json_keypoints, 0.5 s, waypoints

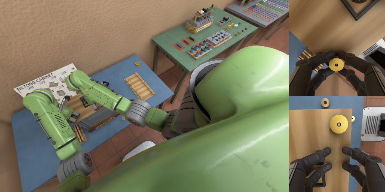R 497 43 1014, 0 0 -100, -100 -2 0, 20, tips 18 -18 147, 18 18 146, -18 19 147, -18 -18 147. L 489 205 1014, 0 1 -100, -68 -73 -1, 6, tips 19 11 147, 18 -12 146, -18 -11 147, -18 10 147. Base. Camera 83 -36 1676, 40 -26 -88, -56 -83 0
{"right": {"points": [496.4, 42.9, 1133.6, 516.9, 43.8, 1013.7, 476.6, 43.1, 1013.6], "thumb": [18.1, -18.3, 146.5], "index": [18.4, 18.0, 146.5], "middle": [-18.4, 18.5, 146.6], "ring": [-18.4, -18.2, 146.7]}, "left": {"points": [488.4, 203.6, 1133.8, 479.9, 194.9, 1013.7, 497.9, 214.2, 1013.9], "thumb": [18.8, 10.6, 146.6], "index": [18.4, -11.8, 146.4], "middle": [-18.4, -11.4, 146.8], "ring": [-18.4, 10.3, 146.6]}, "base": [0.0, 0.0, 0.000]}

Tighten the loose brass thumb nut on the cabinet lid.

{"right": {"points": [495.7, 42.6, 1122.2, 517.6, 42.6, 1002.1, 472.4, 41.8, 1002.4], "thumb": [18.0, -18.4, 146.5], "index": [18.4, 22.9, 148.5], "middle": [-18.4, 19.5, 147.6], "ring": [-18.4, -21.2, 147.8]}, "left": {"points": [489.7, 204.4, 1129.0, 483.2, 198.1, 1009.0, 497.0, 212.5, 1009.1], "thumb": [18.2, -0.5, 142.1], "index": [18.4, 3.6, 139.6], "middle": [-18.4, 5.4, 139.7], "ring": [-18.4, -5.9, 139.7]}, "base": [-0.1, 0.0, 0.000]}
